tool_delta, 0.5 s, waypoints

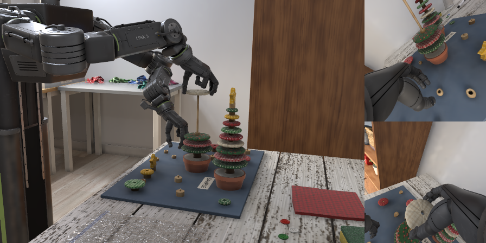R 49 155 1117, -2 94 34, 100 0 5, 66, tips 13 0 105, 20 78 106, 5 79 106, -9 35 47, -18 35 43. L -18 357 1239, -3 99 -13, -88 3 47, 25, tips 13 -20 104, 20 -58 105, 6 -58 105, -8 -34 56, -18 -33 50. Base. Camera 409, 0 22 98, 100 -1 0

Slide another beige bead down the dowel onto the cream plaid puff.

R496500510500500500485t500509501i500497501m500495500r500500500l500500500 L500500500500500500501t500500500i500499500m500499500r501500500l500500500 B500500500
